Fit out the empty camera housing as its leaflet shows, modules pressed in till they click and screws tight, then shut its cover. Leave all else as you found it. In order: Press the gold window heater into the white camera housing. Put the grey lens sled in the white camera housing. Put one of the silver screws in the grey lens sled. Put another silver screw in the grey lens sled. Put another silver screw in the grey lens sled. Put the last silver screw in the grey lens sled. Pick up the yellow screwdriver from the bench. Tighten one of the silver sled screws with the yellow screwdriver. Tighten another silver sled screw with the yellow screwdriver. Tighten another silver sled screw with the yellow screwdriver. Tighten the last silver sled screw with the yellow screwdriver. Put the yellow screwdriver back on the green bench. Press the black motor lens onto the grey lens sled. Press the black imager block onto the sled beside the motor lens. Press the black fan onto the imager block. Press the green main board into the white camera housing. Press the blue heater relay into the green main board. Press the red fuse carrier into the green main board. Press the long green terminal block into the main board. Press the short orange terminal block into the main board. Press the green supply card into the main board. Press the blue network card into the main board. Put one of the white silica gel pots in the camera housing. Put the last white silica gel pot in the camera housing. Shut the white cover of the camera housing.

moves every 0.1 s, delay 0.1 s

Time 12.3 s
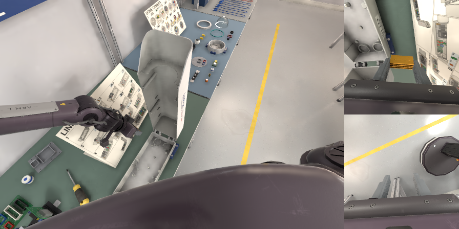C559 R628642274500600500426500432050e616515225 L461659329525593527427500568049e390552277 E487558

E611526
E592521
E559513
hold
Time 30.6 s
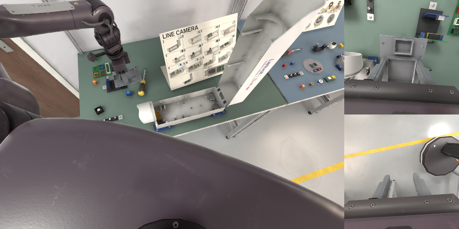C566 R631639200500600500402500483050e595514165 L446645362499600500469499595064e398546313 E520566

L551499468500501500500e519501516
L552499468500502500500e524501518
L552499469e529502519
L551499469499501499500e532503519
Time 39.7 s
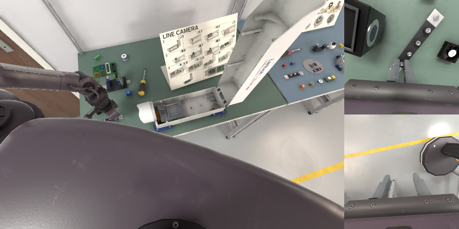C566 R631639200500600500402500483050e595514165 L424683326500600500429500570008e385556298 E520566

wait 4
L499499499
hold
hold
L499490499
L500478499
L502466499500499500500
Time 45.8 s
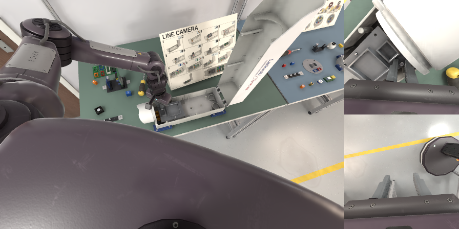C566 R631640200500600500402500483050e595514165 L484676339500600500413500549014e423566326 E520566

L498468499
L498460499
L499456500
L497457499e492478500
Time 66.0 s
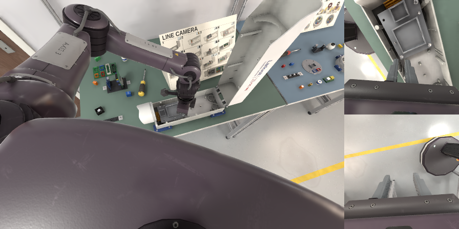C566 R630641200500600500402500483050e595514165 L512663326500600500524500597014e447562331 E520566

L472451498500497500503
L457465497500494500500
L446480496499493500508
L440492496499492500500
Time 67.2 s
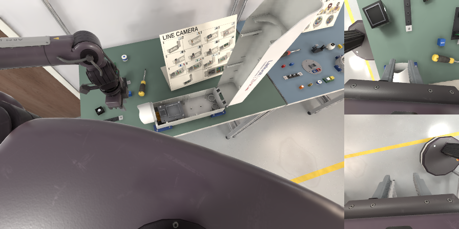C566 R631641200500600500402500483050e596515165 L444644322501600500491500600028e384548296 E520566

L439501496500491501500
L440503496500492501500
L446514496500493500500
L456530497500494500500e497500479
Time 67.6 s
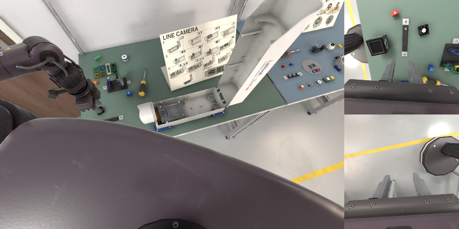C566 R631641200500600500402500483050e596515166 L418645321501600500478500598028e374549271 E520566

L467543497500496501500e501501500
L479547499500498501500
L488541500
L495529500
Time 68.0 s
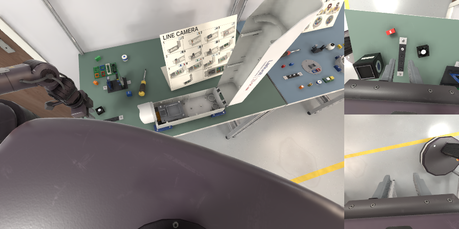C566 R631641200500600500402500483050e597515166 L405664320500600499473501596028e374549269 E520566

L499517499e502498516
L500506498501499500500
hold
L500499499
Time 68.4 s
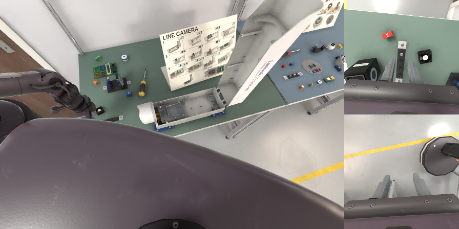C566 R631641200500600500402500483050e596515165 L404670320500600500473500596028e375548276 E520566

hold
hold
hold
L502500499
hold
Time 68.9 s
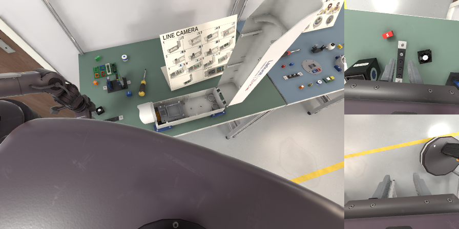C566 R631641200500600500402500483050e596515166 L404670320500600500472500596028e375548276 E520566

hold
hold
L499509499
L499519500
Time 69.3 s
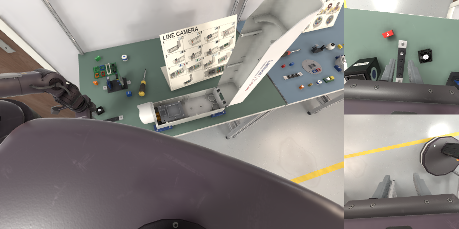C566 R631641200500600500402500483050e596515166 L405671320500600500473500596028e375548276 E520566

L499523500
L500523500
L500520499
L500514499500500500472
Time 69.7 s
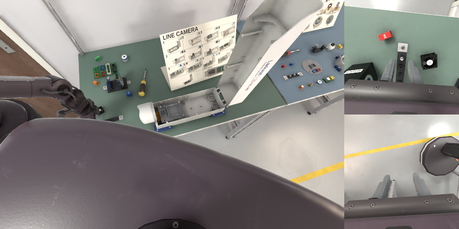C566 R631641200500600500402500483050e596515166 L405680320500600500473500596028e378550284 E520566

L500507499
hold
hold
hold
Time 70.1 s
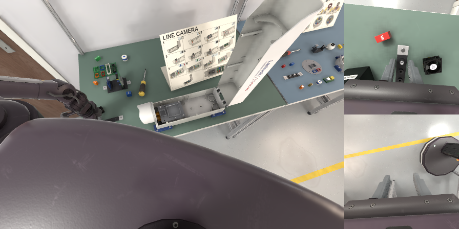C566 R631641200500600500402500483050e596515166 L405684320500600500472500596023e380552288 E520566

hold
hold
hold
L500490499
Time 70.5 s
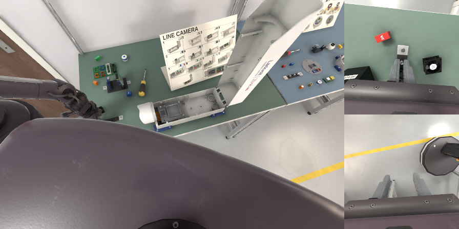C566 R631641200500600500402500483050e596515166 L405684320500600500472500596008e380551288 E520566

L500478499
L502465499500501500500
L504455498500502500500
L508447498500504500500
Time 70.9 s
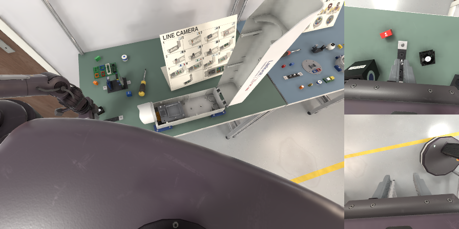C566 R631641200500600500402500483050e596515165 L405673320500600500474500596008e377549280 E520566

L512443499500506500500
L520444499499508500500
L529451499499511500500
L543466500499515500500
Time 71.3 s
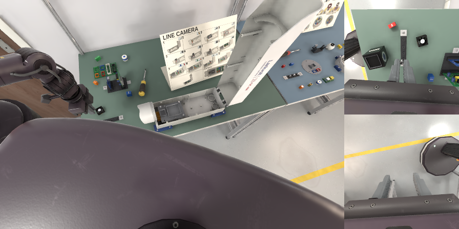C566 R631641200500600500402500483050e596515166 L413648320500600501484499599008e374546267 E520566

L554481499499518500500
L560492499500520500500
L561498499500520500500
L561500499500520500500
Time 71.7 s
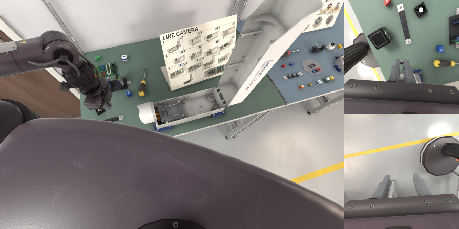C566 R631641200500600500402500483050e596515166 L437641320500600500512500599008e376547280 E520566

L560500498500520500500e534507561
L560499499500520499500e542504558
L560499499500520499500e551500555
L561500498500520499500e558494551
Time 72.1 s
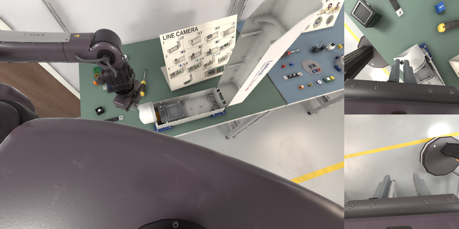C566 R631641200500600500402500483050e596515165 L464641319500600500542500591008e391551307 E520566

L558503498500519500500e564487545
L547516498500517500500e557495532
L534529499500515499500e542508519
L518532499500509499500
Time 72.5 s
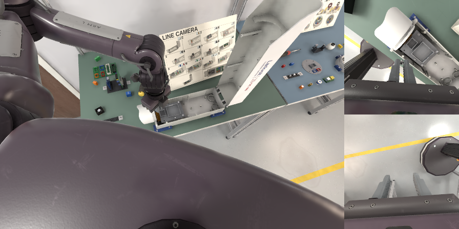C566 R630641200500600500402500483050e595514165 L487646319499600500565501576008e417547326 E520566

L504530499e509521502
L499529499
L498528499
L499528499
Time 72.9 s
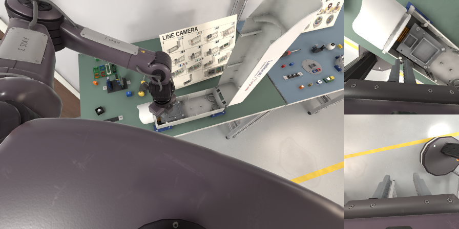C566 R630641200500600500402500483050e596514165 L490660319500600500569500572008e425556328 E520566

L500527500
L500523500
L498519499
L497511499
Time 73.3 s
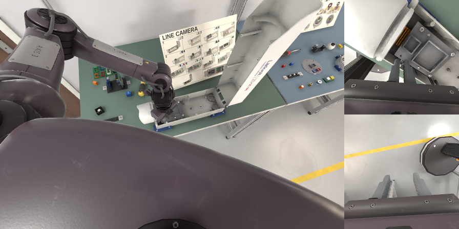C566 R631641200500600500402500483050e595515165 L490671319500600500569500572008e427562328 E520566

hold
hold
hold
hold
hold
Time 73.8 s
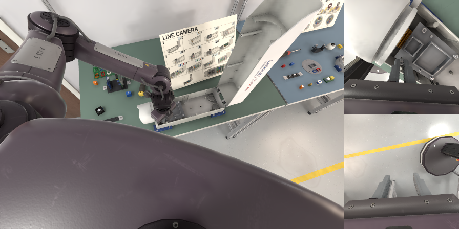C566 R631641200500600500402500483050e596515165 L490673319500600500569500572008e428564328 E520566

hold
hold
L498499499
hold
hold
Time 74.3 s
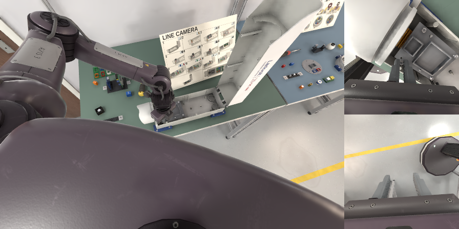C566 R631641200500600500402500483050e595515165 L490673319500600500569500572008e428564328 E520566

hold
L499501500
L498502500
L498504499
L498505500
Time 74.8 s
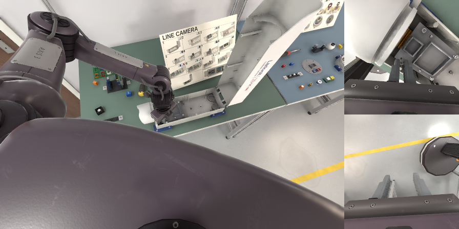C566 R631641200500600500402500483050e595515165 L490673319500600500569500572008e427564328 E520566

L499505500
L499504500
L499504499
L499505499
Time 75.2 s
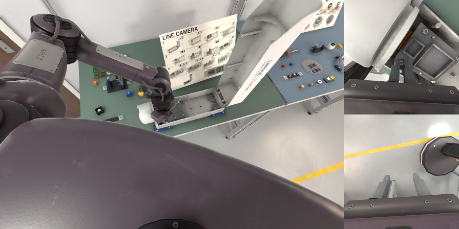C566 R631641200500600500402500483050e595515165 L490676319500600500569500572008e428565328 E520566

L499504499
hold
hold
L499500499500500499510
